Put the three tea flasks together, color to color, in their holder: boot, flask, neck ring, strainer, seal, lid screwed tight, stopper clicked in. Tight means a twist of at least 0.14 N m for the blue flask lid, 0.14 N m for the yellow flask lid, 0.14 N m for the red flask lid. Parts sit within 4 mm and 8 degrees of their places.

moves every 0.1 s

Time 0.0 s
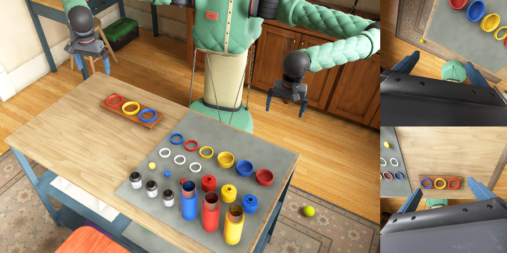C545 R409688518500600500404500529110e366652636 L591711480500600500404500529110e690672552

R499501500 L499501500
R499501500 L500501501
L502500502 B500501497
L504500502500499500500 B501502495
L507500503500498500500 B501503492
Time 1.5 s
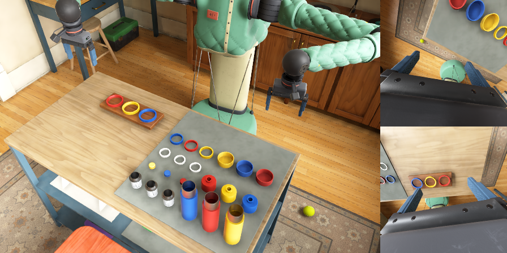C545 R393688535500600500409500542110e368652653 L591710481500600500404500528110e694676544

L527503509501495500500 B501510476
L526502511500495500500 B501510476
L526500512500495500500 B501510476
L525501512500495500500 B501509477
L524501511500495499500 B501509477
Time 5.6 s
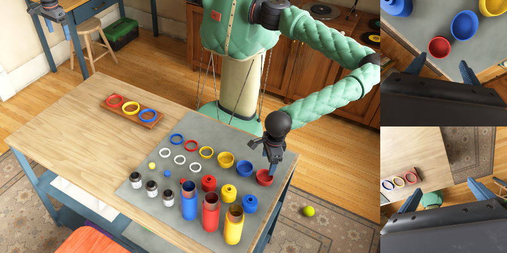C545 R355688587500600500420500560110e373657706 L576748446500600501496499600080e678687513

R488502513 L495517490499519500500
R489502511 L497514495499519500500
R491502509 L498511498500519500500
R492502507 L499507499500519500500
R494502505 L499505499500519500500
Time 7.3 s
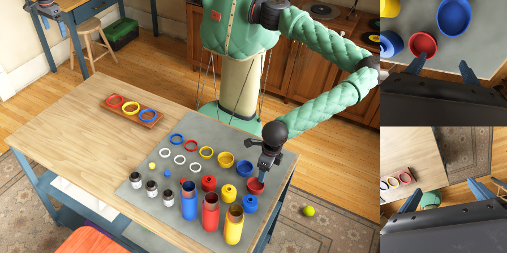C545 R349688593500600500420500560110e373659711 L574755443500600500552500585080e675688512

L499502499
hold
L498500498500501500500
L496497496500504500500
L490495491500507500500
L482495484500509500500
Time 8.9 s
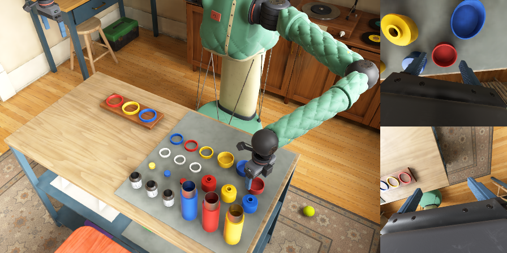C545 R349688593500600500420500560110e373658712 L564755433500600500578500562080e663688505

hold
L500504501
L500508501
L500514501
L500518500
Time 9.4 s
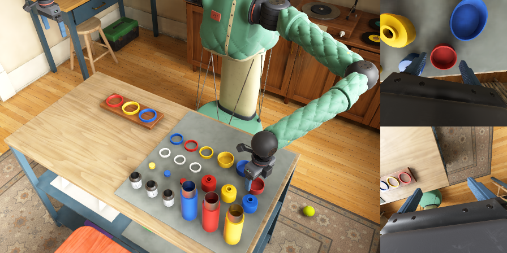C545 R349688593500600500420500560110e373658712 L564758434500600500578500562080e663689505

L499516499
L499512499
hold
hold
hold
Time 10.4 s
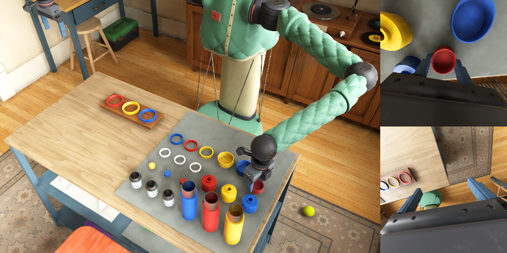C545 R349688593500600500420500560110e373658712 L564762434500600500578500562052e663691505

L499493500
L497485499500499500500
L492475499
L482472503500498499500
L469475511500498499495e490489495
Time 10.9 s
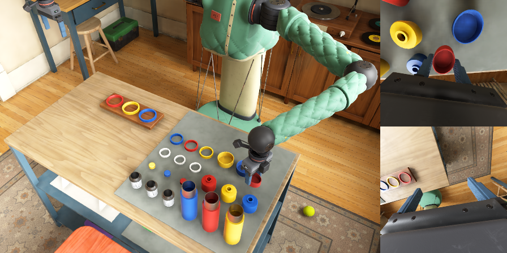C545 R349688593500600500420500560110e373658712 L559751435500600500577500564048e662688504

R498503499 L459482520e487491494
L455488526500499500500e487493494
L454492531500498500500e484494494
L455493533501498500500e484494494
L456496535501498500500e483495494
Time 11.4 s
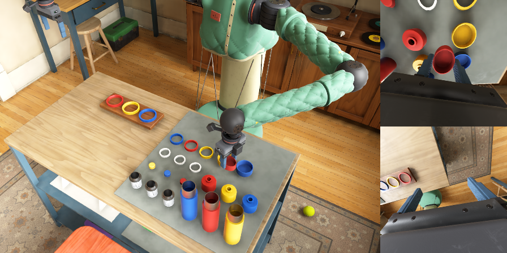C545 R349689593500600500420500560110e373658712 L536744449500600500575500566048e650685499

L456498535501498500500e482496494
L457498535500498500500
L456497536500498500500
L457498537500498500500
L458498536501498500500e474495494
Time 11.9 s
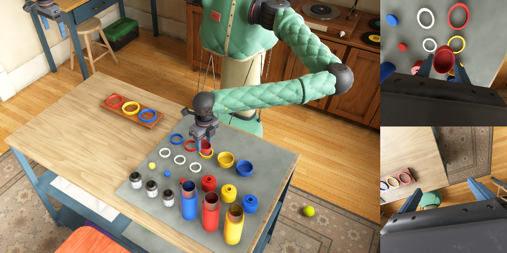C545 R349689593500600500420500560110e373658712 L514742469501600499572500569048e636685495

L459499536501498501500e472494494
Re501499507 L457498537500498501500e470494495
L458499537500498500500e468497495
Re501503507 L458500537501497500500e466497496
L458498537e465493497
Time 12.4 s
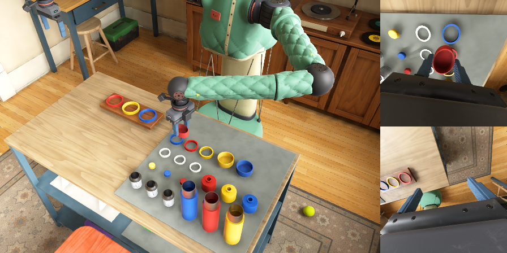C545 R349689593500600500420500560110e373657712 L491741488500600500569500572048e617684491

L460502537500498500500
L459499537500498500500
L459499537500497500500
L459500536500497501500e459494502
L458501537500498501500
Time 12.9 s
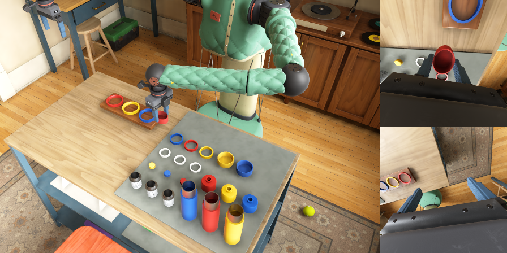C545 R349689593500600500420500560110e373658712 L469740508500600499566500575048e595683491

L459501536500498500500
L459502536501497500500
L459502536e454495509
L458503537500498501500
L458503537500497501500
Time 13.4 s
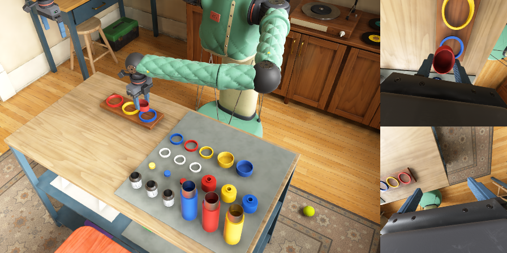C545 R349689593500600500420500560110e374658711 L447740527500600500562500578048e570683495

L458504537
L458505535500498500500e452498517
L458506535500498500500e453495519
L458508534500497500500e453498521
L457511533e454501523
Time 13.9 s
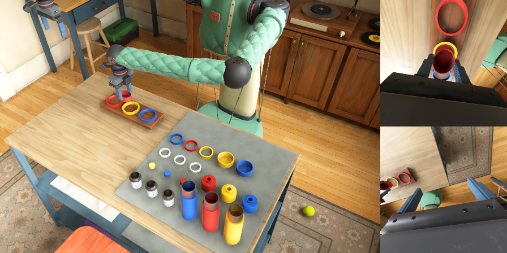C545 R348689594500600500420500560110e374658711 L425743546501600500559499581048e545685504

L461511529500498501500
L469515523500498501500
L476515517500498501500
L483515511500498501500
L489514506500498500500
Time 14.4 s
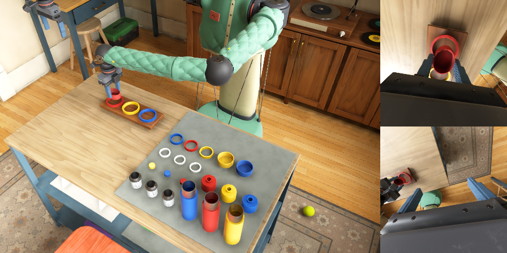C545 R349689593500600500420500560110e373658711 L411749556500600500556500583048e529688512

L493513503500498500500
L496512501
L499510499500498500500
L500508499
L500506499
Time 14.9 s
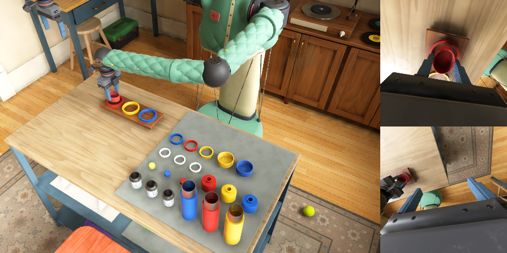C545 R349689594500600500420500560110e374658711 L409754557500600500554500584048e527691514

L500504499500499500500
L500503498500498500500
L501503499
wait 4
L500501498
hold
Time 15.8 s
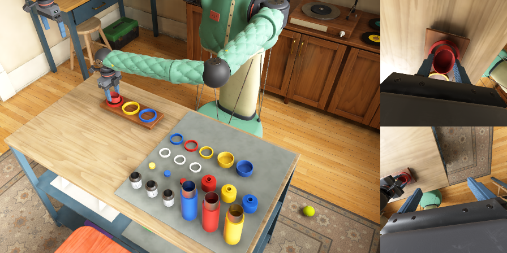C545 R349689594500600500420500560110e373658711 L410754557501600499552500585048e527692514

L501501498
hold
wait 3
L501503499
L501506499e500495500
L501510499
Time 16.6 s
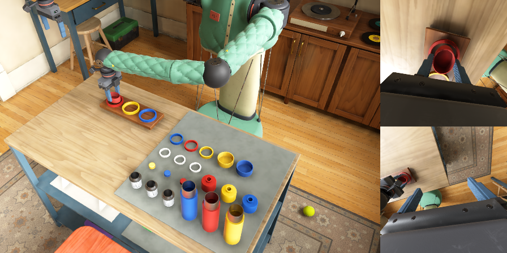C545 R349689594500600500420500560110e373658711 L410755557500600499552500585048e527692514

L500511499
L500510499
L500507499
hold
hold
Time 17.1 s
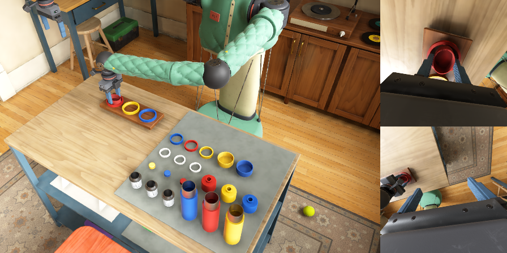C545 R349689593500600500420500560110e374658711 L410758557500600499552500585048e527693514

hold
L500502499501500500529
hold
hold
hold
L500501499
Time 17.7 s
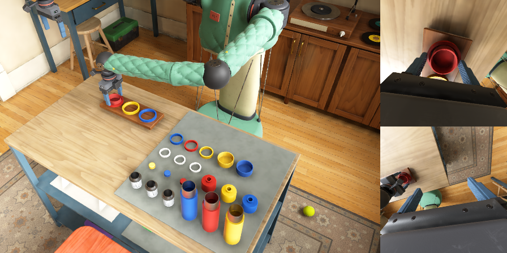C545 R349689593500600500420500560110e374658711 L410759557500600500552500585077e527694514

L500496499
L501490498
L505482494
L512477489500500500504
L524477480e524479484
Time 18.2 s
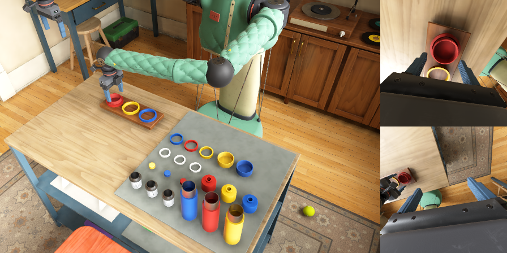C545 R349689593500600500420500560110e374658711 L414750555500600500552500585081e530690512

L535481473
L541487468
L544492467
L545496465e548493478
L544497466e546492481
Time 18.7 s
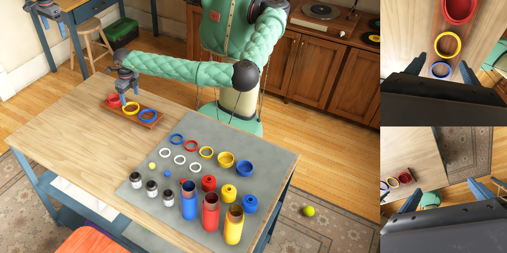C545 R349688593500600500420500560110e374658711 L436744539500600500552500585081e553686500

L544499466e547493483
L545501466e550496484
L545502466e548496487
L544502466e551495488
L544503466e550497491
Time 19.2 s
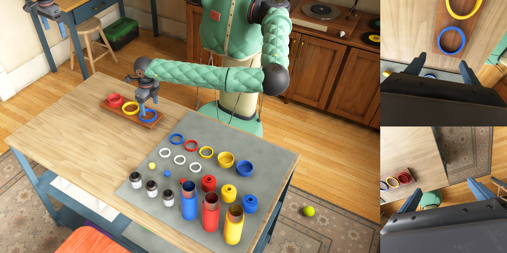C545 R349689594500600500420500560110e373658712 L457744524500600500552500585081e578685493

L545502465e552497492
L544504466e550499494
L543499466e550494497
L544501467e551497498
L544499466e550496501
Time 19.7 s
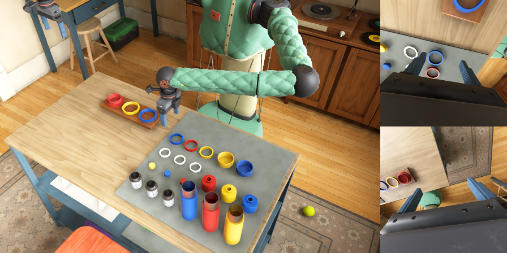C545 R349689594500600500420500560110e373658712 L481744507500600500552500585081e604685491

L544498465e552494502
L545501466e550497504
L544498466e549496505
Re501500507 L545502466e549498507
L544503465e548496509
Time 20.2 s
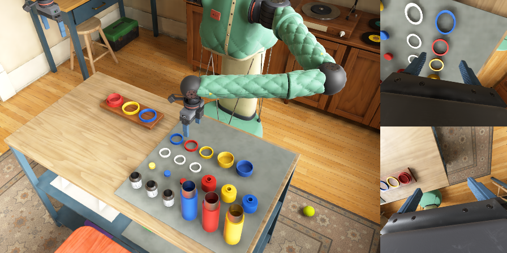C545 R349689594500600500420500560110e373657712 L507742488500600500552500585081e628684493

L544507466
L543505466
L544509466
L544512467e541500513
L540515469e537500512
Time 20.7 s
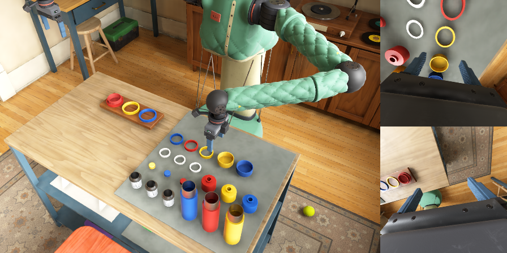C545 R349688593500600500420500560110e374658712 L530746471500600500552500585081e648686498

L532519475e530501511
L523522482
L512518489
L505514494
L500509498
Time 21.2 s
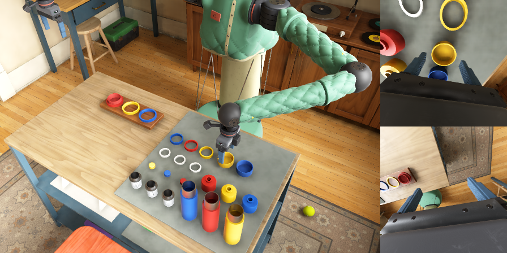C545 R349689593500600500420500560110e373658711 L539754465500600500552500585081e656688501

L499506500
hold
hold
L500502499
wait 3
L499502499
L498502500
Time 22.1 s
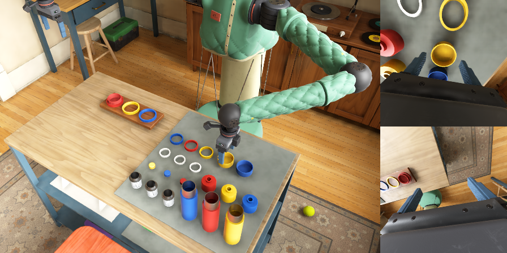C545 R349689593500600500420500560110e373658712 L538754465500600500552500585081e656688501

hold
hold
hold
L500505499
L500509499
L500515499
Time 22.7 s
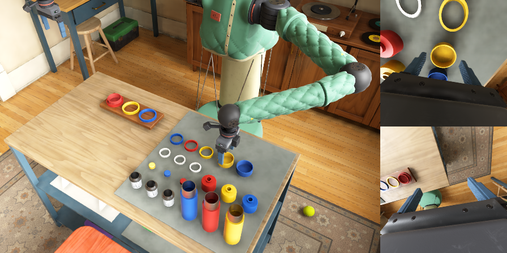C545 R349689593500600500420500560110e373658712 L538756465500600500552500585081e655689501

L499518498
L500517498
L500513499
hold
hold
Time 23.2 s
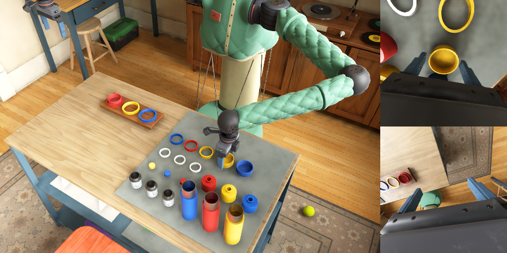C545 R349689593500600500420500560110e373658712 L538762465500600500552500585081e655691501

L499501499500500500464
L499502499
hold
hold
L500501499
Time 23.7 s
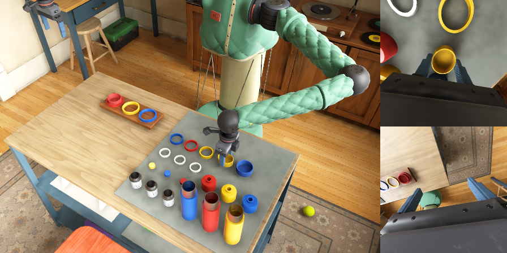C545 R349689593500600500420500560110e373658712 L538762465500600500552500585051e655691501

L500497499
L498491500
L491482505
L483476512500500500495e496487498
L473476520e488486495
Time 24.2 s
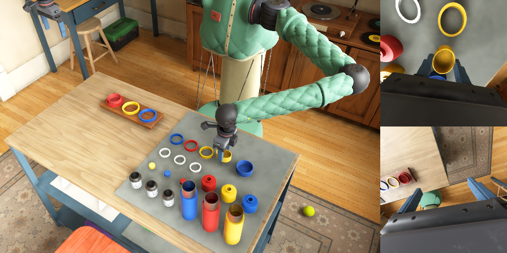C545 R349688593500600500420500560110e373658712 L536756467500600500552500585048e653689500

L464479526e481490493
L458486531e474494491
L455490532e470494490
L456496532e468496491
L455499533e465495492
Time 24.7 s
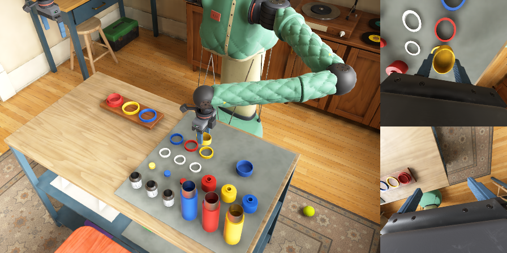C545 R349689593500600500420500560110e373658711 L514747483500600500552500585048e637686495

L456500533
L454499533
L455499532
L456499532e459496496
L456499532e459495497
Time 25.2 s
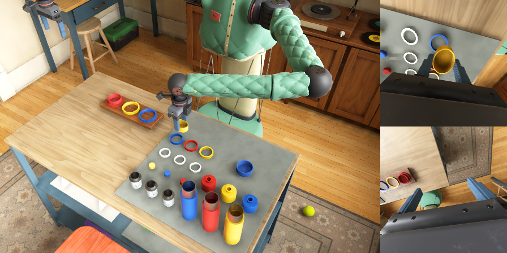C545 R349689593500600500420500560110e373658712 L490746501501600500552500585048e614686491

L456498532e457494499
L457499532e456497500
Re502498507 L456498532e454496502
L456498532e454496504
Re500505506 L456500533e452496507
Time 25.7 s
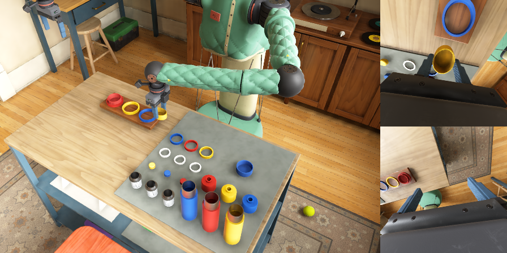C545 R349689594500600500420500560110e374657712 L467744518501600500552500585048e588685491

L456499532e452496508
L456502532e452498510
L455503533e452497512
L458506531e452500514
L461508528e457502514
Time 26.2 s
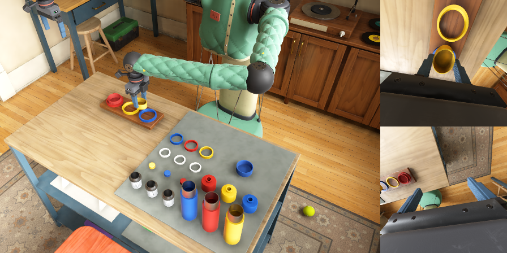C545 R349689594500600500420500560110e373658712 L446744533500600500552500585048e562685497

L468510523e465502513
L476513517e475502510
L483514511e481502508
L490514506
L495513504
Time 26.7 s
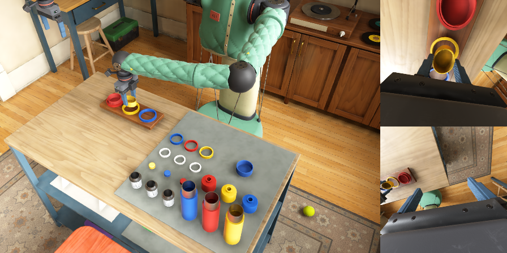C545 R349689593500600500420500560110e373658711 L432750544500600500552500585048e549688502

L498511500
L499510499
L500507498
L500505499
L500504499
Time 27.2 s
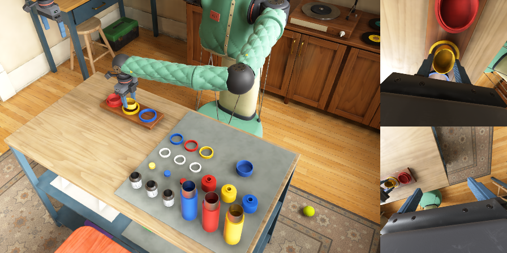C545 R349689594500600500420500560110e373658711 L431753544500600500552500585048e549690502

L500504499
hold
hold
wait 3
L501501498
hold
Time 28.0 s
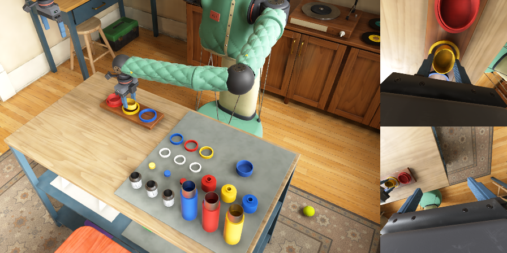C545 R349689594500600500420500560110e373658711 L431754544500600500552500585048e549691502

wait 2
L501502499
L501503500
L501505500
L501507499
L500509498
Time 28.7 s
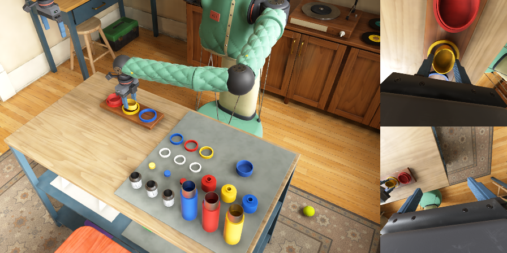C545 R349689594500600500420500560110e373658711 L432755544500600500552500585048e549692502

L500510498
L500509499
L500507499
L500505499
hold
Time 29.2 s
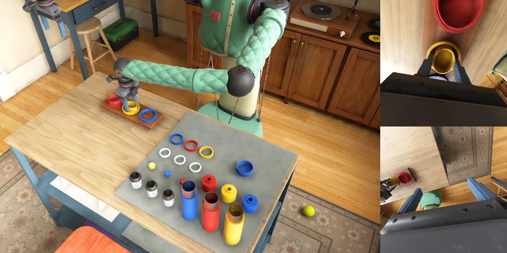C545 R349689594500600500420500560110e373658711 L432758544500600500552500585048e549693502

hold
L500503499500500500528
hold
hold
hold
hold
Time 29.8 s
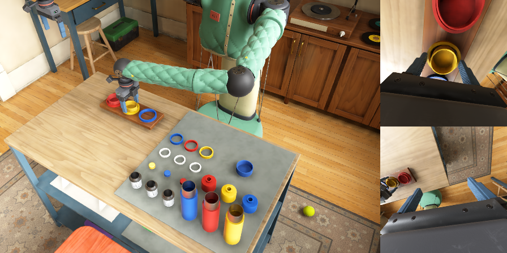C545 R349689593500600500420500560110e373658711 L432759544500600500552500585076e549694502

hold
L500498499
L500493499
L503485496
L509478491e510482495
L520475483500500500504e522478490
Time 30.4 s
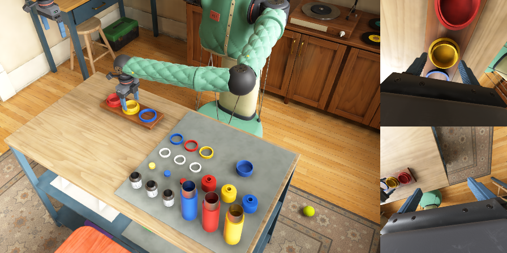C545 R348689593500600500420500560110e373658711 L433753543500600500552500585076e551690501

L533478475e536481486
L542486468e545490484
L545489465e551491484
L546495465e550493487
L546497465e553492488
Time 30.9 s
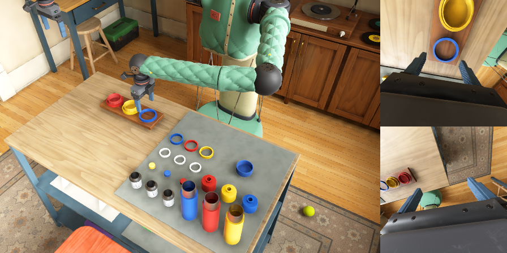C545 R349688593500600500420500560110e373658711 L454744528500600500552501585080e574685494

L545499465e552496491
L546499464e552493493
L546504466e552499495
L546501464e554497497
L547503464e555498499
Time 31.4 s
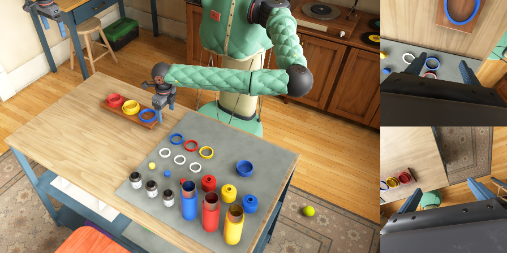C545 R349688593500600500420500560110e373658712 L478743511500600500552500585080e601685491

L547503464e554498501
Re502497508 L546502465e552496503
L547501464e552496505
Re501502507 L547500464e551497507
L546497463e551494509
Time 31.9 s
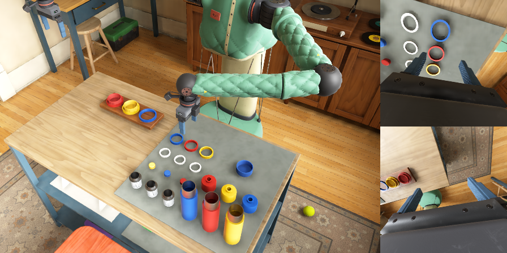C545 R349688593500600500420500560110e373657712 L503743493500600500552500585080e627684493

L547501464e549499510
Re501499507 L547499463e548497512
L547502464e545498513
L547505464e544501514
L545503464e541498515
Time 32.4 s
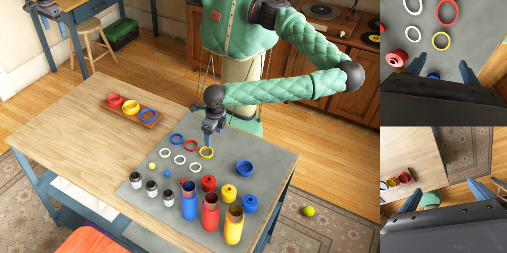C545 R349689594500600500420500560110e373658712 L527742475500600500552500585080e649685499

L546506464e541497516
L546511465
L544512466
L540517469
L531520476
